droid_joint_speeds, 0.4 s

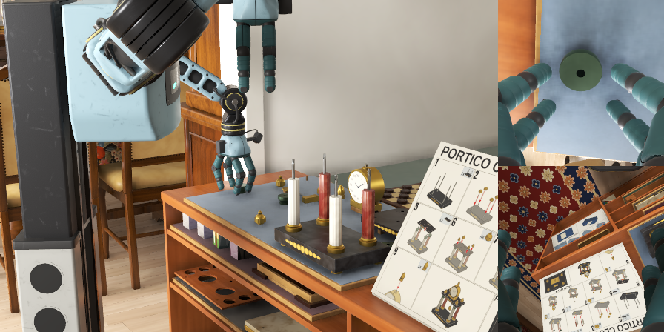R joints 127 73 -83 136 129 -109 -19, 268 -230 424, 0 0 -100, 0 100 0, 112, tips 19 -66 131, 19 66 131, -19 66 131, -19 -66 131. L joints 95 118 -130 103 -102 56 -60, 200 558 34, 0 0 -100, 64 -77 0, 48, tips 19 32 131, 19 -32 131, -19 -32 131, -19 32 131. Torso joints 751. Base. Camera 276 -1463 603, -2 97 -25, 100 1 -2

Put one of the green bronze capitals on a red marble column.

[0.00, 0.00, 0.00, 0.00, 0.00, 0.00, 0.00, 0.00, 0.000, 0.000, 0.000, 0.000, 0.000, 0.000, 0.000, 0.000, 0.000, 0.000, 0.000, 0.000, 0.00, 0.00, 0.00, 0.00, 0.00, 0.00, 0.00, 0.75, 0.000, -0.024, -0.001, 0.000, 0.029, -0.003, 0.000, 0.029, -0.002, 0.000, -0.029, -0.003, 0.000, 0.000, 0.000, 0.000]
